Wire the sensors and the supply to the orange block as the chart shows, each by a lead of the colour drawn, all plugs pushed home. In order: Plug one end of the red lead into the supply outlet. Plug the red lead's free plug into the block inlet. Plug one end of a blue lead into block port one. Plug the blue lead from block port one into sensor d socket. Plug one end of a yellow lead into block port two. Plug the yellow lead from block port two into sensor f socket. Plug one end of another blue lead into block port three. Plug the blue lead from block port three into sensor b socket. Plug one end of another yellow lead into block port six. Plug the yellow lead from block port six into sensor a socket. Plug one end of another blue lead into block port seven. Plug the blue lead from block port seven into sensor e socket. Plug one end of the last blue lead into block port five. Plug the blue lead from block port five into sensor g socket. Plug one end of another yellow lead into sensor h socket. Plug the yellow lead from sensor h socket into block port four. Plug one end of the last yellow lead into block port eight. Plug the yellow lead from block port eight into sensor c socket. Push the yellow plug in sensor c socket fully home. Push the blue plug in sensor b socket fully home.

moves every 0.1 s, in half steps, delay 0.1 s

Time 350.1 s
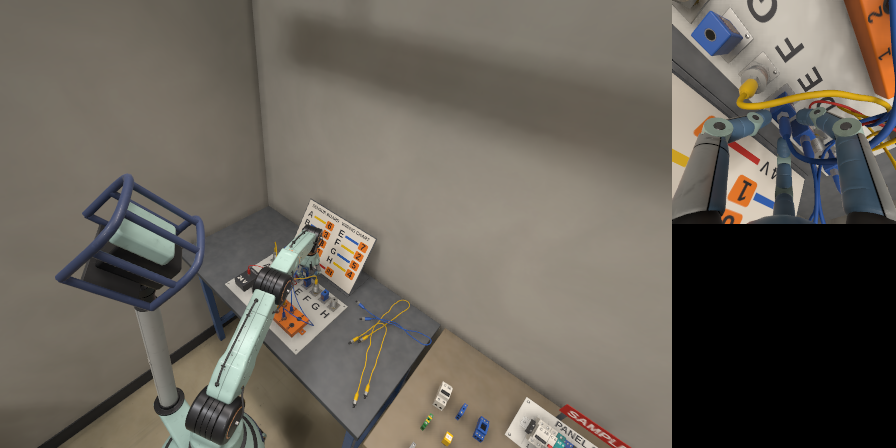C539 R492771490498600501405498532033t500475647i522512647m479512646e468693408

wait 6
Ri500501500
hold
Rt500505500i495498500m504498500
R500500498
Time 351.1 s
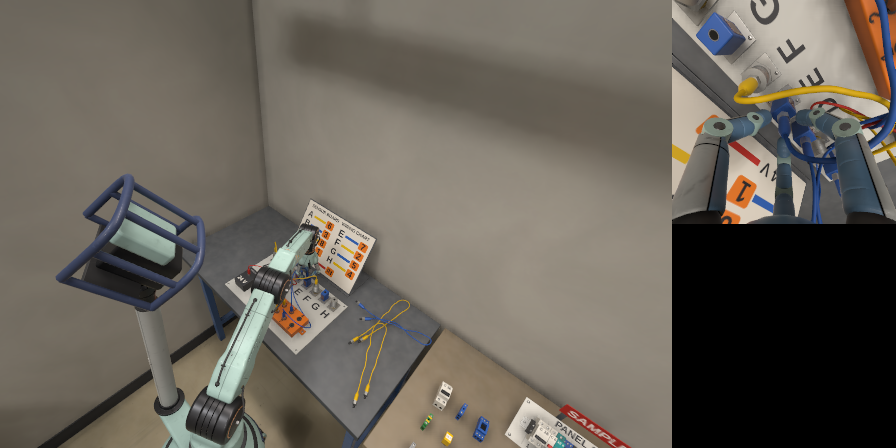C539 R492771490500600500405500532033t500475647i521512647m479512646e468694408

R501500496t500506500i496497500m504498500
Rt500505500i495497500m504497500
R500502500t500505500m504498500
Rt500505500i495497500m504498500
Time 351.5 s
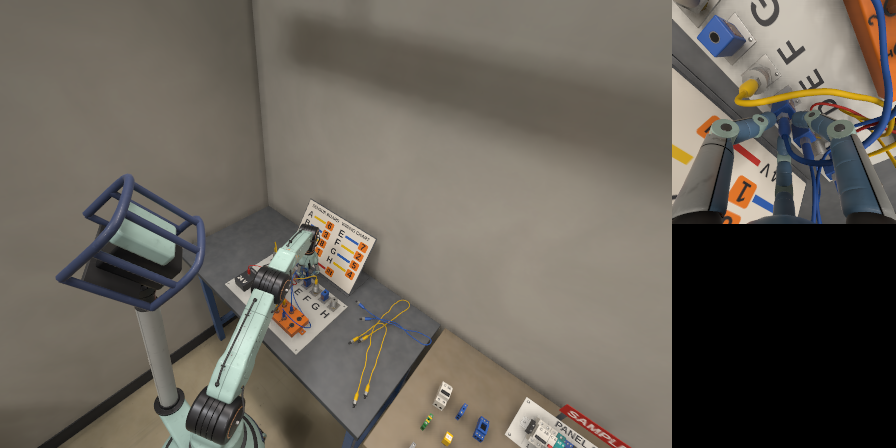C539 R492771490500600500405500532020t500483647i515509647m484509647e468693408

R500502500t500505500i495497500m504498500
R500502500t500505500i495497500m504497500
R502504500t500501500i499500500m504497500
R504506503495500505500t500502499i497498498m502499499
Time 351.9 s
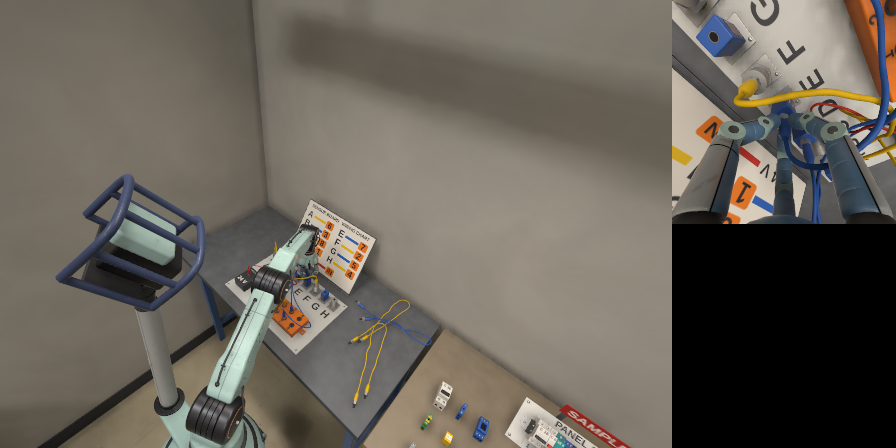C539 R492772490500600500405500532011t500487647i512507648m488507647e468693408

R504510503492500509500t500516491i480488487m518489488
R504516501t500528482i466480472m531482473
R502518498t500533476i460477461m538478463
R500520500
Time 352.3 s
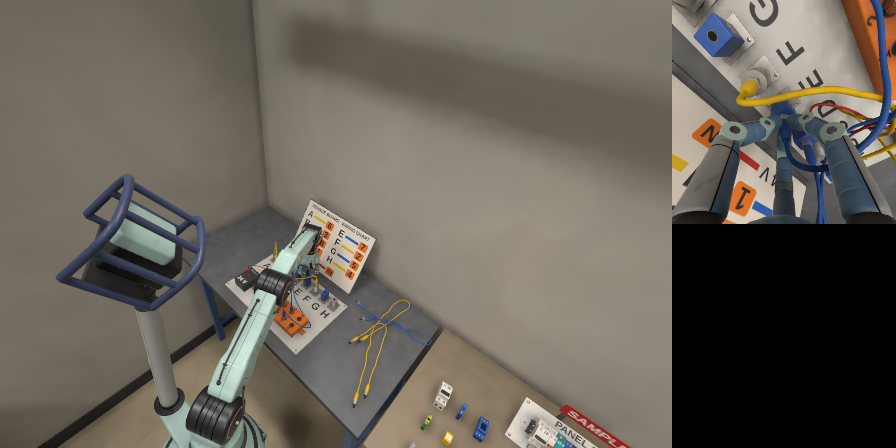C539 R493772490496600497405497532007t500489646i511506646m489506646e469698410

R499522504m537479465
R502522502i461478462
R502520500
hold
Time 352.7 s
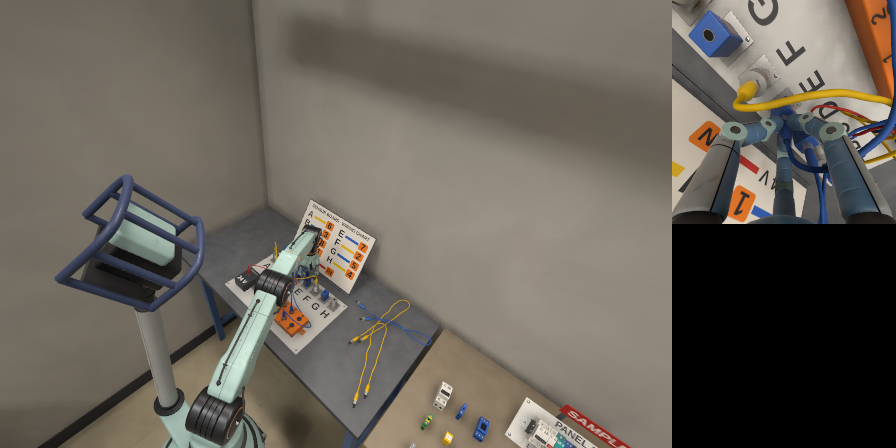C539 R493774490496600497405497532006t500491645i510506646m490507645e469699410

R500516500
R500514500
R500512500
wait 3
R500506500t500530478i462478463m536479466
R500502500t500519487i472484477m526485479
R500500500t500499497i494497494m505497495
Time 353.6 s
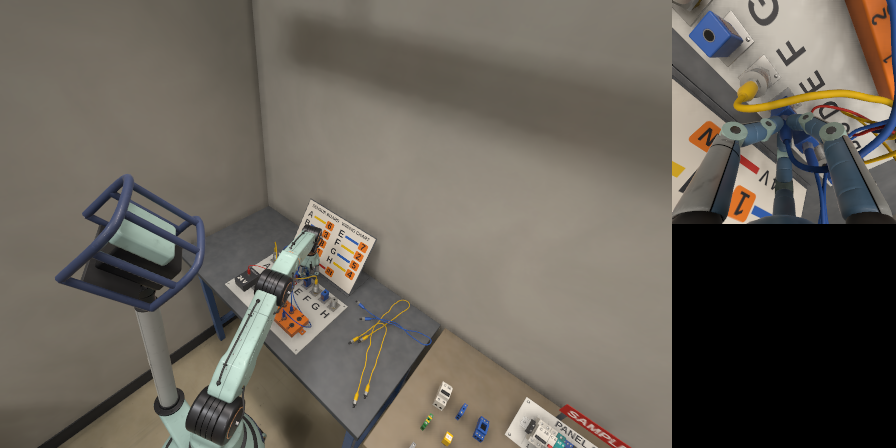C539 R493774490496600497405497532006t500491645i510506646m489506645e469699410

R500498500t500486501i510506500m490505501
R502496500t500485501i512507500m489507501
R502494500t500486502i513508501m488508502
R500496500503500496500t500495501i510506501m494504501
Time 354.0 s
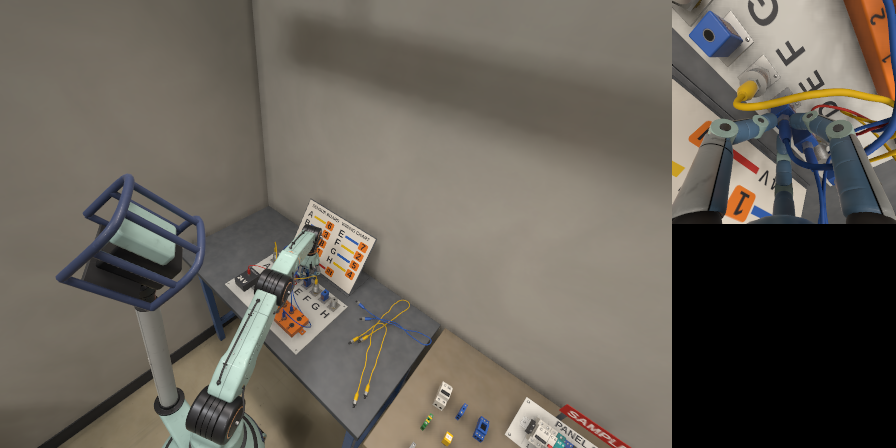C539 R493773490496600497405497532028t500477646i519511646m481511646e469699410

R498496500506500491500i505503501m499501501
R498496498505500493500t500501500m501499500
Rt500501500
Ri499500500
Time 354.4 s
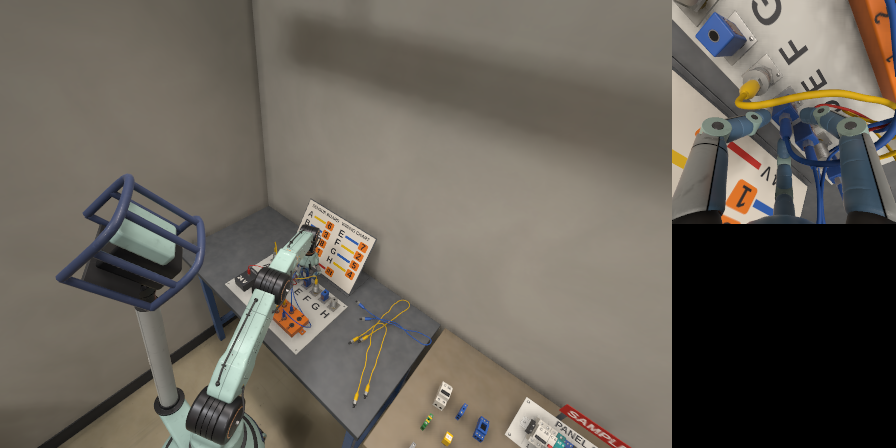C539 R493773490500600500405500532038t500474647i525514647m478513647e468694408

Ri498500500
Ri497499500
hold
Ri498499500
hold
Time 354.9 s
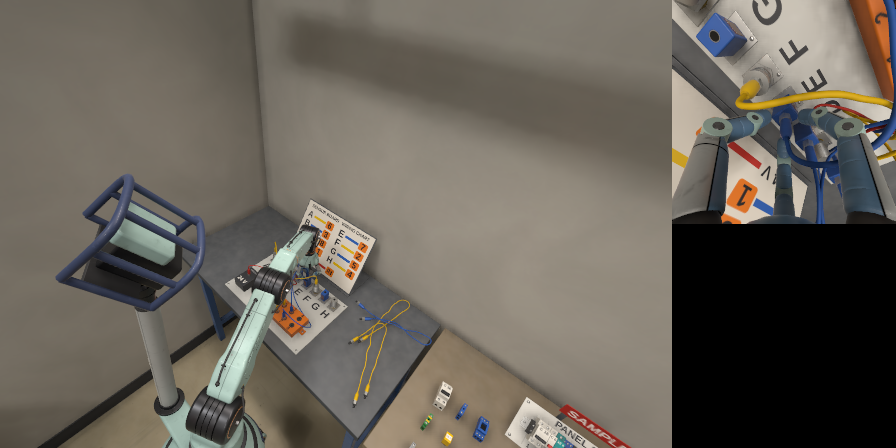C539 R493773490500600500405500532035t500475647i522513647m478513647e468694408

Rt500504500i496497500m503498500
Rt500508497i490494496m511494496
Rt500503500i497498500m503498500
Rt500510496i488493494m512493494
Rt500497501i502501501m498501501
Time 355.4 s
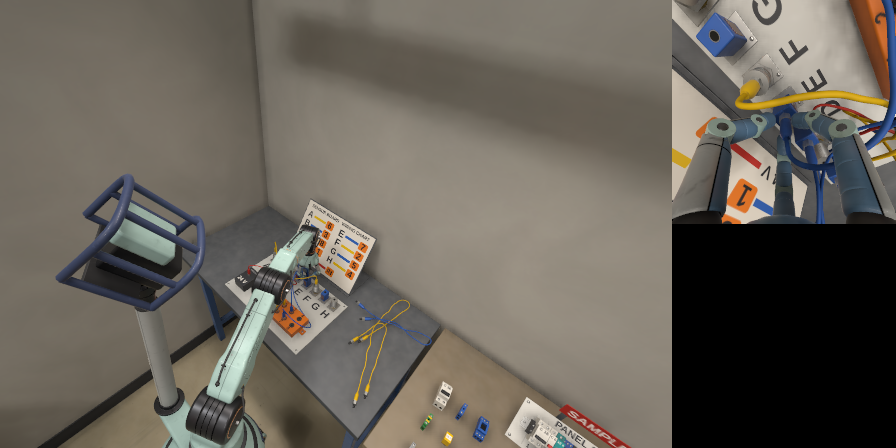C539 R493773490500600500405500532019t500482645i515509645m485509645e468694408

Rt500497502i503502502m496502502
R500498500i506504503m493504503
R500496500t500498501m496502502
R500490500m499501501
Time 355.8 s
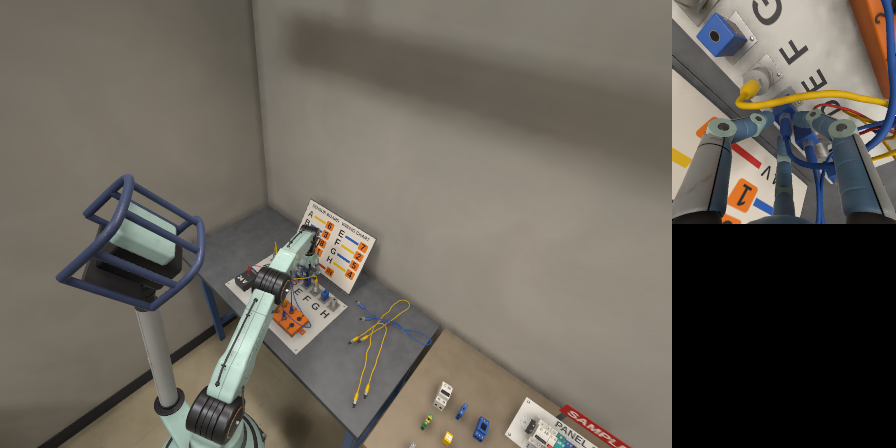C539 R493772490500600500405500532027t500479647i518511646m481511646e468694408

R500474500
R498456500
R498428500
R501408496498502502500
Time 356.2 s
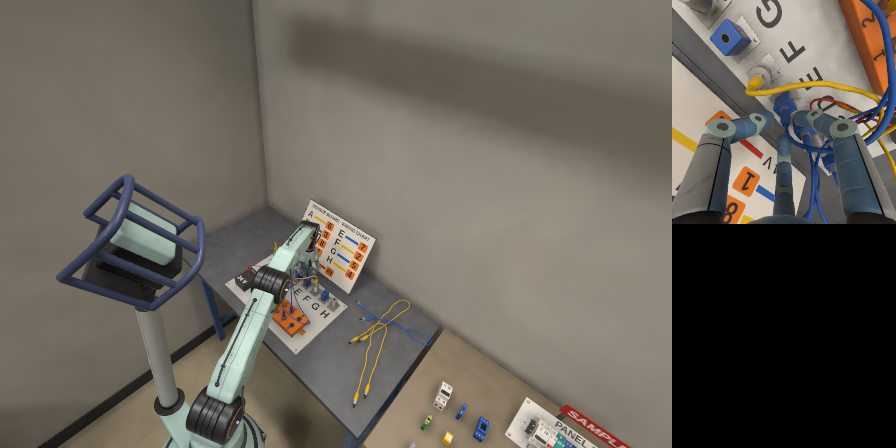C539 R493762490500600500405500532028t500478647i519511647m481511647e467692407

R507404485495514505500
R512418466490526510500
R520444437485534516500
R527468411480540519500
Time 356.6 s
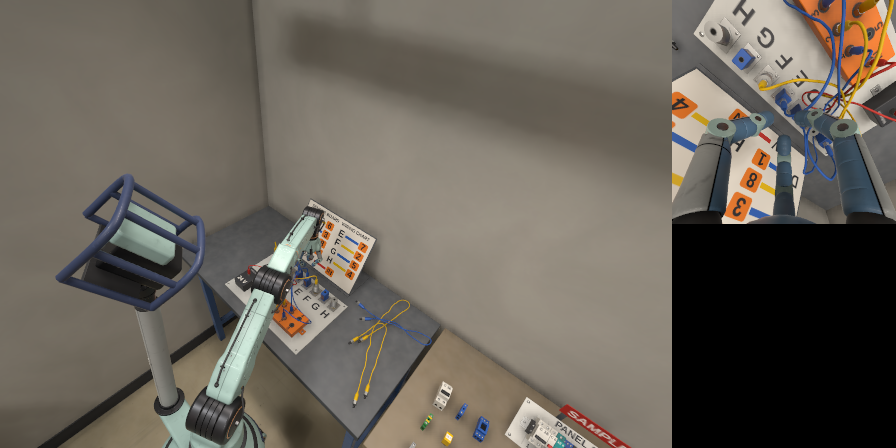C539 R495745482493600494412496547028t500478647i519511647m481511647e470688404

R529478400478544520500
R529482400478546520500
R525488421473548524500
R520496447471548525500
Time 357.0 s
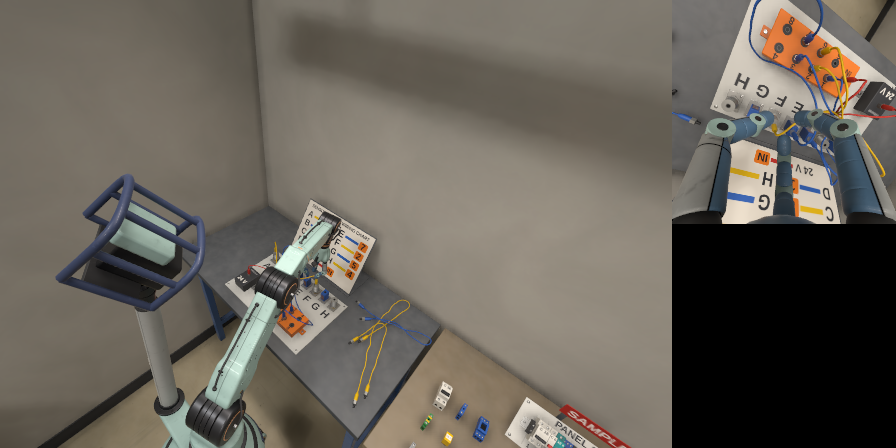C539 R500740462474595484434494575028t500478647i519511647m481511647e477681395

R513502476481530517500
R503502492493512507500
R496502497498502502500
hold
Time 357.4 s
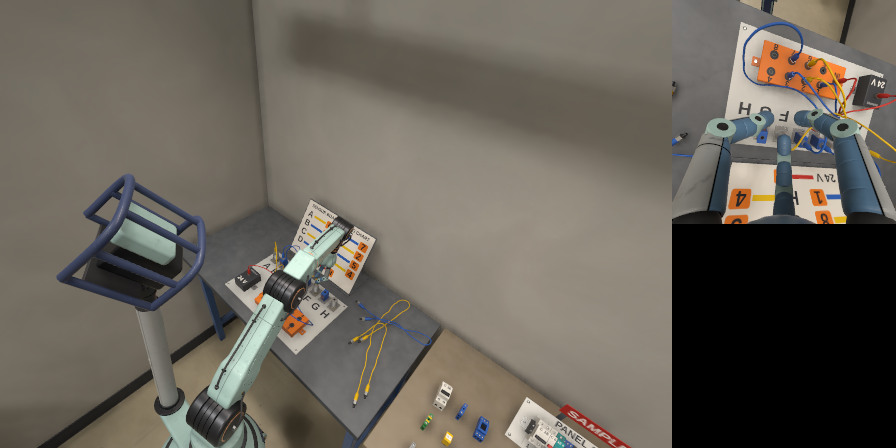C539 R501740459464591481446497584028t500478647i519511647m481511647e480684395

hold
hold
R502502500
hold
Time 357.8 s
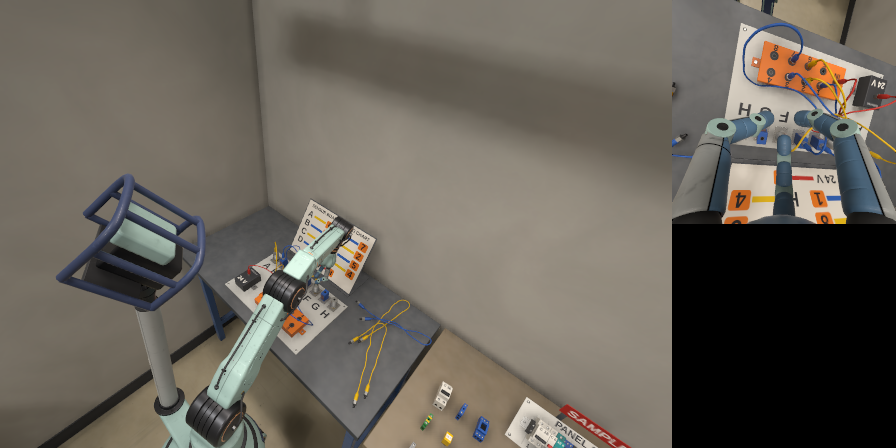C539 R502741459464591480446497584028t500478647i519511647m481511647e480684396

hold
hold
B504499500
B515495500
B529489500
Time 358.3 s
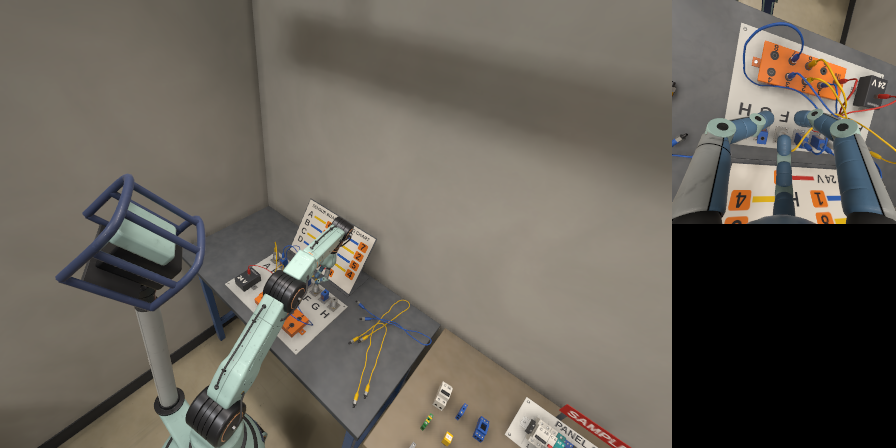C539 R502740459465591480446497584028t500478647i519511647m481511647e483684397

B542484500
B548482499
B547482499
B541484500
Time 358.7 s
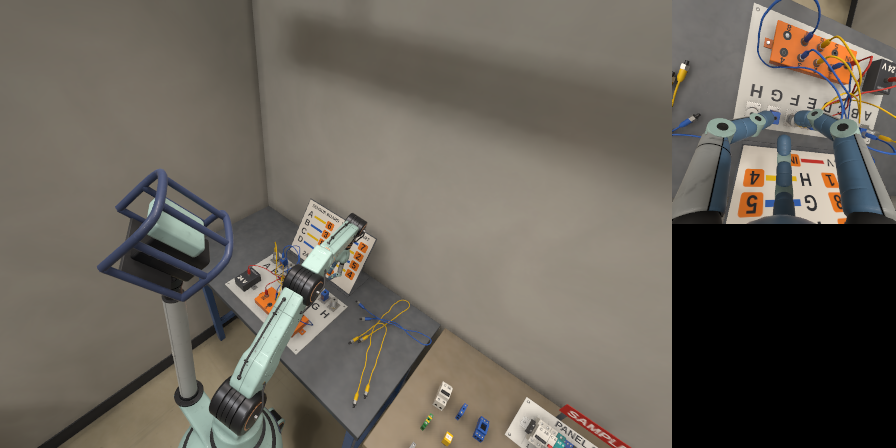C539 R521741468464591480446497584028t500478647i519511647m481511647e501684406

B528489500
B513495500
hold
hold
